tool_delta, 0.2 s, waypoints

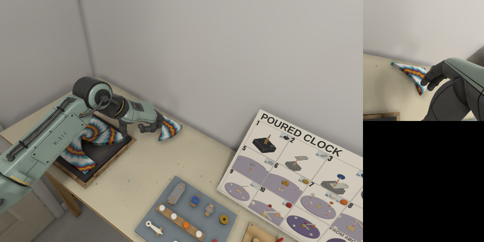R -78 578 492, -4 100 9, 89 -1 45, 86, tips 19 3 149, 31 108 150, 9 109 150, -13 49 80. Base. Camera 666, 8 73 68, 99 -12 0

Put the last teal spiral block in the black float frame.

R505617485496505529499t500501500i500500500m500500500r500500500 B500500500
